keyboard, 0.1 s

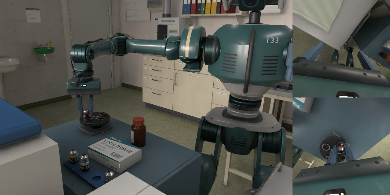R -212 308 805, -1 100 -1, -99 -1 -16, 23. L 341 97 449, 0 100 0, -92 0 38, 110. Base. Camera 381, 0 30 96, 100 0 0

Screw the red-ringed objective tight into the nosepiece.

R> e13 x5
